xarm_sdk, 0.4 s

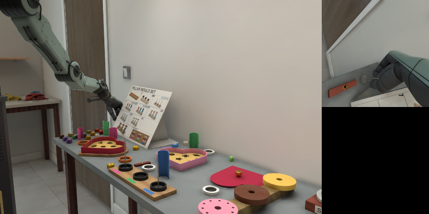R 802 190 856, 8 -33 -94, 97 23 0, 5, tips 20 39 149, 21 74 150, 8 52 89, -13 49 80. Base. Camera -575 -1049 1262, 82 55 -17, 55 -83 -1
arm.set_servo_cartesian([801.6, 190.1, 855.9, 179.9, 20.1, 103.0])
arm.set_gripper_position(38)
arm.move_thumb(19.7, 38.7, 148.7)
arm.move_index(20.9, 73.6, 150.4)
arm.move_middle(8.2, 52.3, 89.4)
arm.move_ring(-13.4, 48.6, 79.5)
base.move(0.0, 0.0, 0.0)

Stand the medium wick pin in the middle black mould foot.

arm.set_servo_cartesian([801.9, 189.8, 855.5, 179.9, 20.1, 103.0])
arm.set_gripper_position(16)
arm.move_thumb(19.7, 41.7, 148.7)
arm.move_index(21.9, 69.2, 150.4)
arm.move_middle(8.1, 52.3, 89.2)
arm.move_ring(-13.4, 48.6, 79.6)
